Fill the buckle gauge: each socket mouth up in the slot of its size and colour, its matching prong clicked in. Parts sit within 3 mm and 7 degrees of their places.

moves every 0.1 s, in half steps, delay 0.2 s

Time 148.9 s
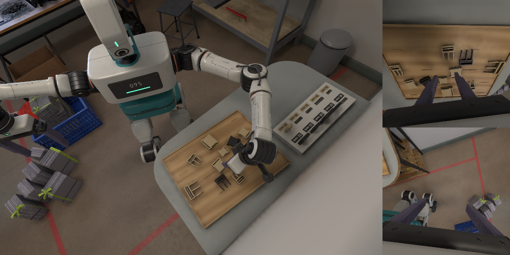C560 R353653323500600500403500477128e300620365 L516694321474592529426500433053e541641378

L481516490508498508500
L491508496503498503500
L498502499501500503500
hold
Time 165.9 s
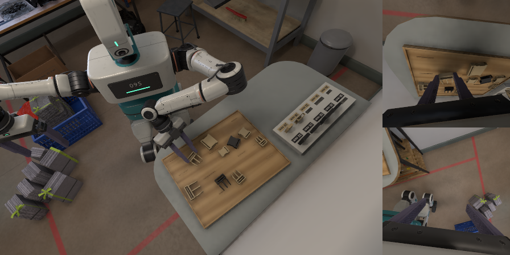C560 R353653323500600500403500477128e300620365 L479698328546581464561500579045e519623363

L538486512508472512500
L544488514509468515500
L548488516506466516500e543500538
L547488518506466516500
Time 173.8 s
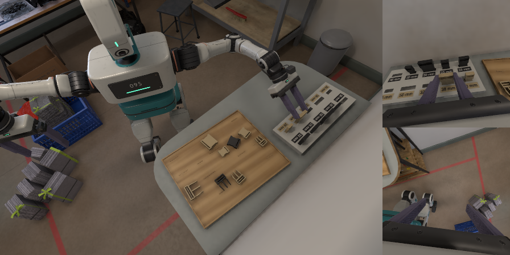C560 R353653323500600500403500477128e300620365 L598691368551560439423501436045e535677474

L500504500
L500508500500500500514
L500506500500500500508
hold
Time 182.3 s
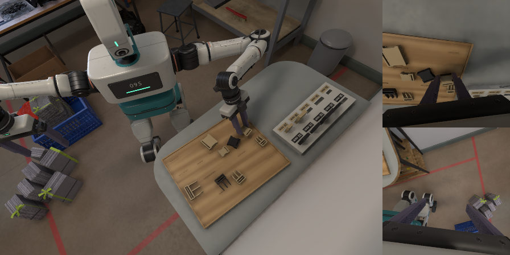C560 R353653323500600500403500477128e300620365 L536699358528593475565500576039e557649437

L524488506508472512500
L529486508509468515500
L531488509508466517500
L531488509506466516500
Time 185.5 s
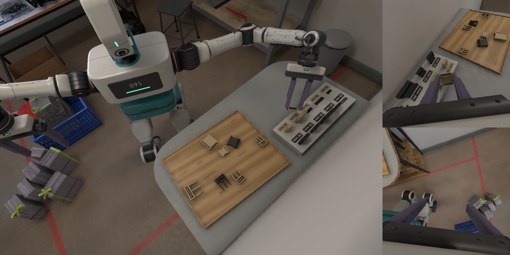C560 R353653323500600500403500477128e300620365 L589686373485578440403501526039e549658461

L533500510480466500500
L532500511480466500500
L530500511483466499500
L533500510484466497500
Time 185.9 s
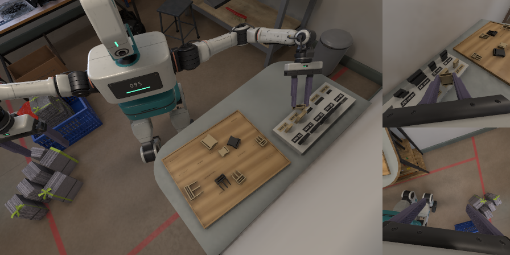C560 R353653323500600500403500477128e300620365 L596686375501569427400501500039e543664469

L533502510482466497500e467530527
L533504510483466495500
L531506509483466495500
L530508511483466493500
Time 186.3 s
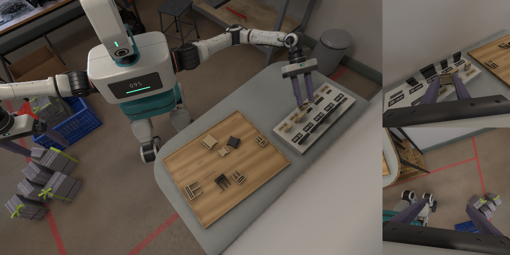C560 R353653323500600500403500477128e300620365 L603686377519560422403501477039e536669476

L530510511484466491500
L528514510484468491500e471518516
L521516507486472492500e476520511
L514516504490476493500e482518507
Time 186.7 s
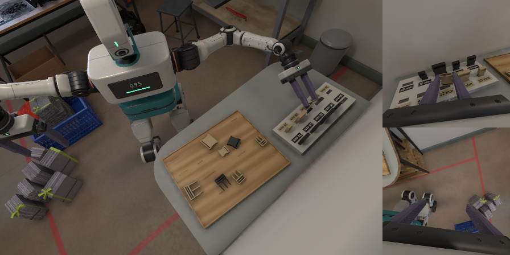C560 R353653323500600500403500477128e300620365 L609687379542549423412501453039e529672482

L506514502493484495500
L502510501495490496500
L500506500498494499500
L500502500
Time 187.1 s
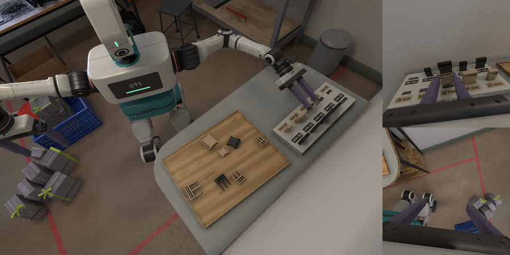C560 R353653323500600500403500477128e300620365 L613691380558539429422501437039e525676484

hold
hold
L500504500
L500510500
L500512500
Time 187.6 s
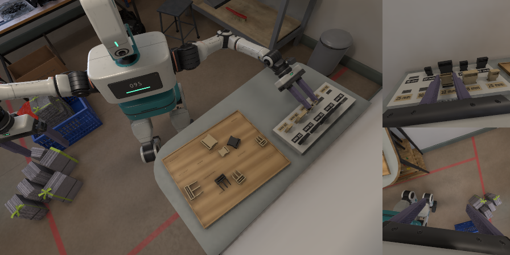C560 R353653323500600500403500477128e300620365 L613692380559539429423501436039e524678483

L500510500
L500508500
L500508500
L500512500
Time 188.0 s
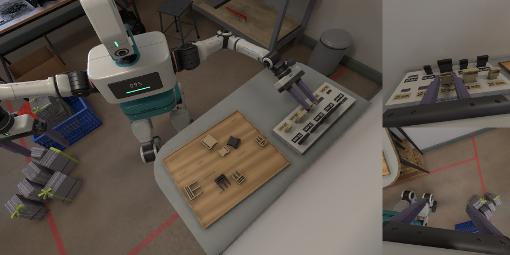C560 R353653323500600500403500477128e300620365 L613693380559539429423501436039e524678483

L499516502
L499514502
L500510500
L500506500
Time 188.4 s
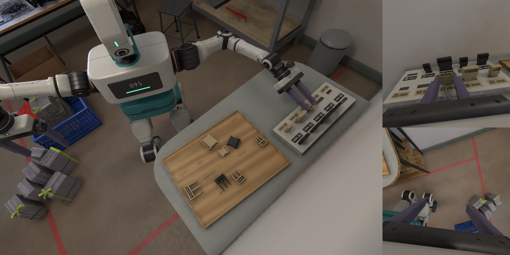C560 R353653323500600500403500477128e300620365 L613696379559539429423501436039e524679483

L500504500
hold
hold
hold
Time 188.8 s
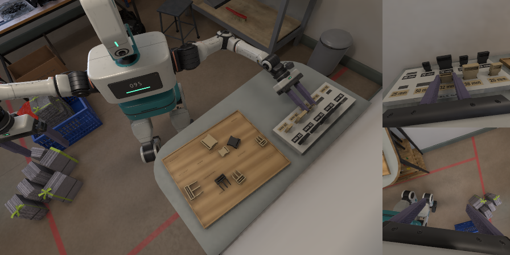C560 R353653323500600500403500477128e300620365 L613698380559539429423501436039e523679483

L502500501500500500515
L500500500500500500508
L500500500
hold
hold
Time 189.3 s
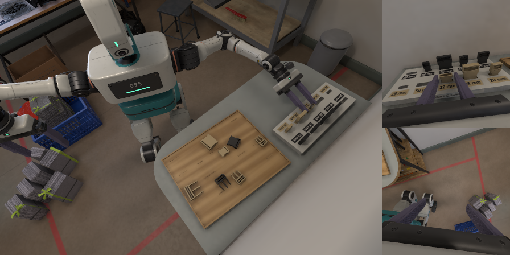C560 R353653323500600500403500477128e300620365 L613698380559539429423501436050e523679483

hold
hold
hold
L496488505
L490478509
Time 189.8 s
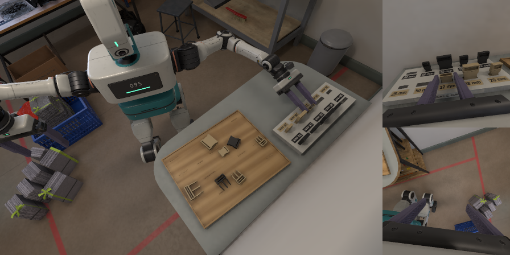C560 R353653323500600500403500477128e300620365 L613698380559539429423501436047e523679483

L481476505504506502500
L469476496508514506500
L454482485515520511500e512462507
L441488475519526512493e520466498
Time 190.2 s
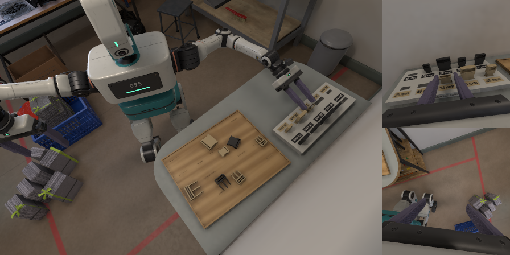C560 R353653323500600500403500477128e300620365 L610694381557541428421501438047e522677485

L436494471521530513500e525470491
L435496468521530513500
L435498468521530511500
L435498468522530509500
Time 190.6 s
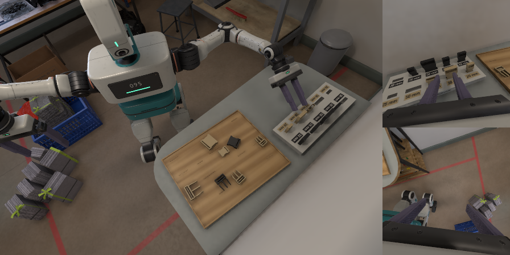C560 R353653323500600500403500477128e300620365 L597691376538556426411501455040e526669485

L437498469523530508500e538478471
L437500469524530506500
L436500466524530506500
L436502466524530506500
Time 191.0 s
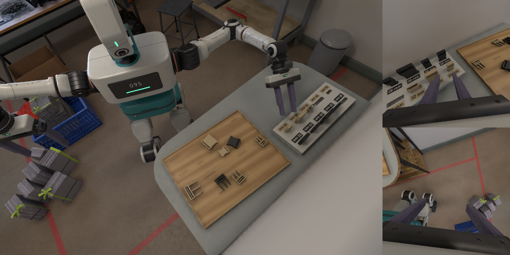C560 R353653323500600500403500477128e300620365 L583691369518570431403502477040e534663480

L436502466524530504500
L435502468525530502500
L435500468524530499500e543484435
L437502469525530498500
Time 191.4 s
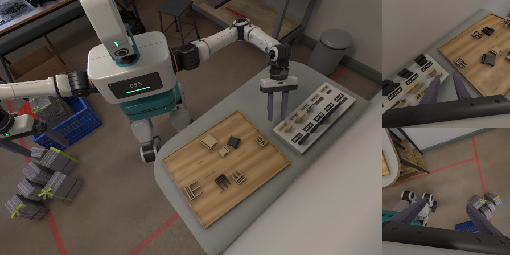C560 R353653323500600500403500477128e300620365 L568691362501582443400501500040e543657471

L438502467525530498500
L436504466525530498500
L436504466524530495500
L435504468523530492500
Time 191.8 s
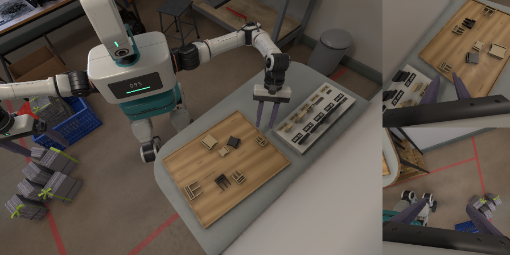C560 R353653323500600500403500477128e300620365 L554691355492591460403501522040e552653456

L435504468521530491500
L438504467522530490500
L438506467522530490500
L436506466520528489500e498482397
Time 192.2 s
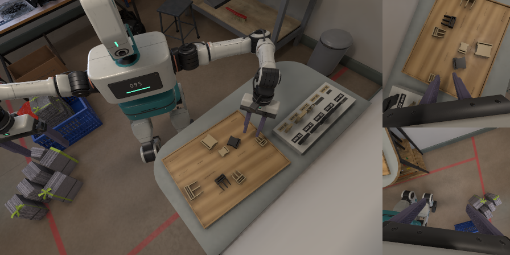C560 R353653323500600500403500477128e300620365 L540692348491597479410501544040e558649436

L435508468521528487500e491478398
L437508469520530484500
L438510467518530484500
L440510468515530485500
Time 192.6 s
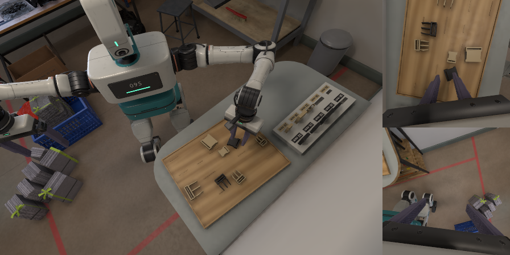C560 R353653323500600500403500477128e300620365 L528694342496600494420500561040e557645413

L446512473514526487500
L457514479512520488500e470484437
L471514486506514492500e476478459
L484512491502510494500e487488479
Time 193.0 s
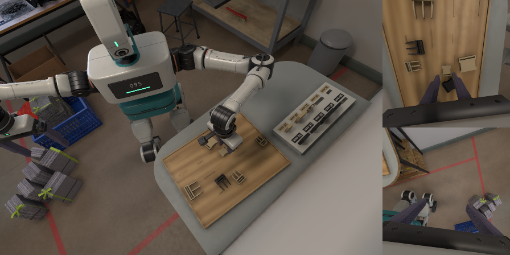C560 R353653323500600500403500477128e300620365 L514696335510599508437500578040e551643392

Le493494491
hold
L500500500500500500500
hold
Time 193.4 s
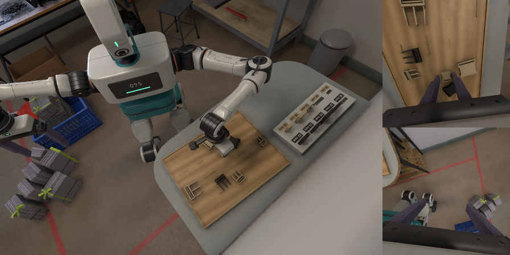C560 R353653323500600500403500477128e300620365 L511698333514599509442501581040e547640386

L500502500
L500510500
L502520501
L503524499
